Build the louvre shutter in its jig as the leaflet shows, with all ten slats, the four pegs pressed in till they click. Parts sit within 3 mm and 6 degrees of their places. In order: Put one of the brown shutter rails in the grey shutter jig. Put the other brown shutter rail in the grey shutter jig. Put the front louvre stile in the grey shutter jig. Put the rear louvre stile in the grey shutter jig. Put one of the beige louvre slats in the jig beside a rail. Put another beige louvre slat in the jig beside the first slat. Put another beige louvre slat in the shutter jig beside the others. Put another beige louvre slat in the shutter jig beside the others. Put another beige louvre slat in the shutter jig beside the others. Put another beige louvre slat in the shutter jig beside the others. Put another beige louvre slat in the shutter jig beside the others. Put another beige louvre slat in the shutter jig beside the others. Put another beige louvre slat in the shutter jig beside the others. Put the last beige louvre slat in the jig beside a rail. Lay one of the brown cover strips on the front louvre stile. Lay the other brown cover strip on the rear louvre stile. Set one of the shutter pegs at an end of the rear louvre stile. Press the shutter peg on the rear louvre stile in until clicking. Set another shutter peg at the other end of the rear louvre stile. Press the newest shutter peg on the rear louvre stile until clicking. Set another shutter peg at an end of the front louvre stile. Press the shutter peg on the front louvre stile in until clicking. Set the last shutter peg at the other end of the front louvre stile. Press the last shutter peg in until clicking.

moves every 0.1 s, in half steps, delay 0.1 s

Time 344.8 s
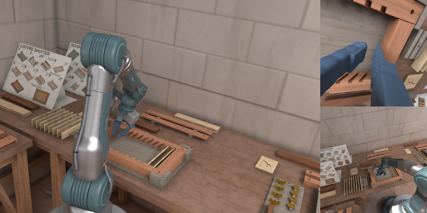C524 R461675542474595516417469547014e465560455

R404504546492502486500
R403504544491500484500
R403506545491500484500
R405506544491500484500
R407506543494500485500
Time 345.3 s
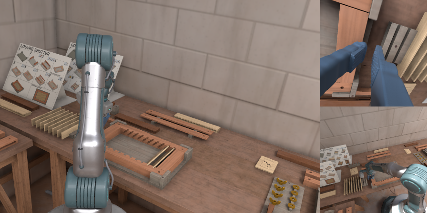C524 R436677554488599508414486550014e455565469

R410504543494500485500
R415502540493500488500
R432502530494500490500
R454502520496500493500
R477500509
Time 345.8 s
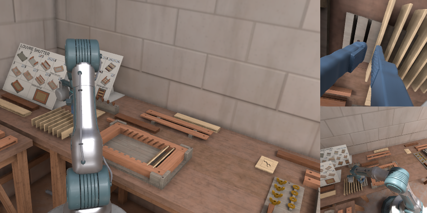C524 R416678564500600502414499550014e444572482

R492498502
hold
hold
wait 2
R503496498
R505496497
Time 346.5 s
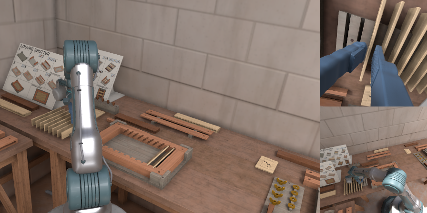C524 R415678564500600502414499550014e443573482

hold
hold
hold
R501504497
R501512497
R501522497
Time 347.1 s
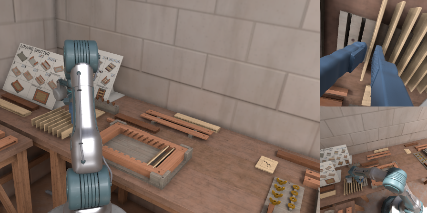C524 R416679564500600502414499550014e443573483

R502530499
R503530498
R506522494
R504508495
hold
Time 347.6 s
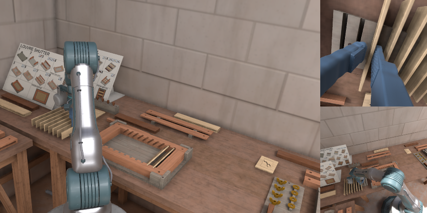C524 R416686564500600501414499550014e443574485

hold
R502498499500500500486
hold
hold
R501496497
